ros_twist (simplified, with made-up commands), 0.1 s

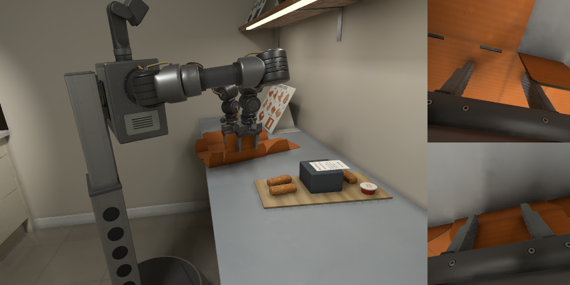R 487 -150 83, 2 17 -99, -99 13 0, 70. L 551 74 15, -1 -8 -100, 99 -13 0, 78. Base. Camera -137 -1092 490, 42 85 -31, 88 -46 -8

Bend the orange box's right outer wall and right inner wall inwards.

right_twist: {linear: {x: 0.017, y: 0.151, z: 0.003}, angular: {x: 0.00, y: 0.00, z: 0.00}}
right_gripper: {position: 0.070}
left_twist: {linear: {x: 0.000, y: 0.000, z: 0.000}, angular: {x: 0.00, y: 0.00, z: 0.00}}
left_gripper: {position: 0.078}
cmd_vel: {linear: {x: 0.000, y: 0.000}, angular: {z: 0.00}}
